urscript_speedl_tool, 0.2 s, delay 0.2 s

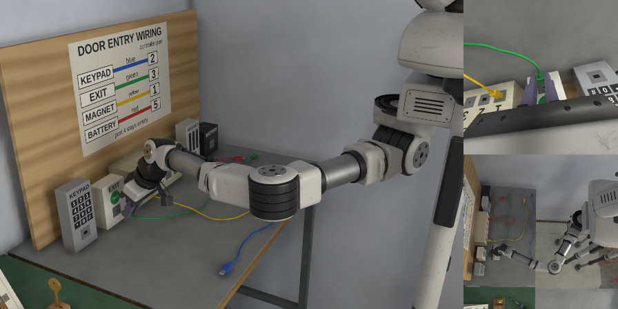R -271 643 1088, -44 87 22, -46 -1 -89, 15. Base. Camera 692, 0 40 92, 100 0 0

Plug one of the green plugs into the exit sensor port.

speedl(in_tool([-0.024, 0.001, 0.016, 0.00, 0.00, 0.00]), a=5)
rq_move(255)
set_base([0.000, 0.000, 0.00])
